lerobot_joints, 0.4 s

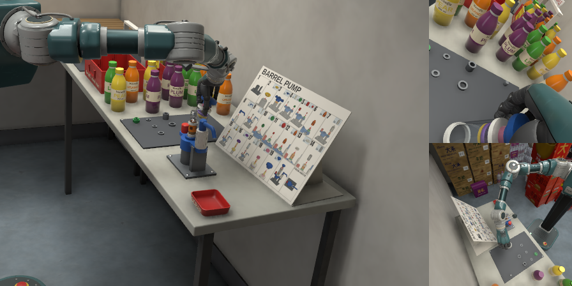R joints 97 41 -118 73 131 -40 -48, 645 -155 112, 0 0 -100, 52 86 0, 43, tips 14 16 125, 21 73 126, 4 75 126, -12 67 122, -27 68 109. Torso joints 677. Base. Camera -603 -1378 763, 67 62 -40, 71 -70 11
{"j1.pos": 96.5, "j2.pos": 41.2, "j3.pos": -117.8, "j4.pos": 73.0, "j5.pos": 130.6, "j6.pos": -39.6, "j7.pos": -48.0, "grip.pos": 45, "thumb_x.pos": 14.4, "thumb_y.pos": 16.3, "thumb_z.pos": 124.5, "index_x.pos": 21.1, "index_y.pos": 73.4, "index_z.pos": 125.6, "middle_x.pos": 4.3, "middle_y.pos": 74.7, "middle_z.pos": 125.7, "ring_x.pos": -12.3, "ring_y.pos": 66.7, "ring_z.pos": 121.7, "little_x.pos": -27.1, "little_y.pos": 68.3, "little_z.pos": 108.9, "t1.pos": 677.0, "forward.pos": 0.0, "left.pos": 0.0, "turn_left.pos": 0.0}

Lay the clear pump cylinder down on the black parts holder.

{"j1.pos": 96.2, "j2.pos": 41.2, "j3.pos": -117.9, "j4.pos": 73.0, "j5.pos": 130.6, "j6.pos": -39.3, "j7.pos": -48.1, "grip.pos": 52, "thumb_x.pos": 14.4, "thumb_y.pos": 12.1, "thumb_z.pos": 124.5, "index_x.pos": 21.1, "index_y.pos": 78.1, "index_z.pos": 125.6, "middle_x.pos": 4.4, "middle_y.pos": 79.6, "middle_z.pos": 125.6, "ring_x.pos": -12.2, "ring_y.pos": 71.9, "ring_z.pos": 121.7, "little_x.pos": -27.1, "little_y.pos": 73.9, "little_z.pos": 108.9, "t1.pos": 676.8, "forward.pos": -0.2, "left.pos": 0.0, "turn_left.pos": 0.0}
